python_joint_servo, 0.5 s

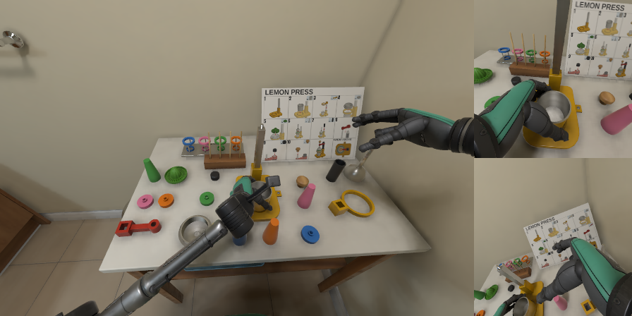R joints 8 33 38 129 69 -82 52, 458 -326 296, 35 75 -56, 90 -43 -1, 96, tips 15 -11 123, 23 103 125, 6 105 126, -10 41 75, -21 39 74. L joints 27 11 -56 111 -11 -70 95, 465 -112 64, 22 -60 -77, -94 -33 -1, 88, tips 15 5 125, 21 -97 126, 4 -98 126, -12 -98 122, -27 -97 106. Torso joints 227. Base. Camera 151 -7 522, 73 -7 -68, -8 -100 1
right.servo_j([0.146, 0.576, 0.655, 2.253, 1.201, -1.437, 0.903])
right.gripper.move(0.096)
right.move_thumb(0.015, -0.011, 0.123)
right.move_index(0.023, 0.103, 0.125)
right.move_middle(0.006, 0.105, 0.126)
right.move_ring(-0.010, 0.041, 0.075)
right.move_little(-0.021, 0.039, 0.074)
left.servo_j([0.474, 0.198, -0.970, 1.930, -0.185, -1.224, 1.654])
left.gripper.move(0.088)
left.move_thumb(0.015, 0.005, 0.125)
left.move_index(0.021, -0.097, 0.126)
left.move_middle(0.004, -0.098, 0.126)
left.move_ring(-0.012, -0.098, 0.122)
left.move_little(-0.027, -0.097, 0.106)
torso.move(0.227)
base.move(0.000, 0.000, 0.000)

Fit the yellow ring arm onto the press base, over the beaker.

right.servo_j([0.145, 0.594, 0.684, 2.223, 1.253, -1.461, 0.839])
right.gripper.move(0.084)
right.move_thumb(0.015, -0.002, 0.125)
right.move_index(0.024, 0.091, 0.126)
right.move_middle(0.006, 0.096, 0.125)
right.move_ring(-0.010, 0.041, 0.066)
right.move_little(-0.021, 0.039, 0.059)
left.servo_j([0.471, 0.211, -0.962, 1.963, -0.175, -1.243, 1.645])
left.move_thumb(0.016, 0.005, 0.125)
left.move_ring(-0.012, -0.099, 0.122)
left.move_little(-0.027, -0.098, 0.106)
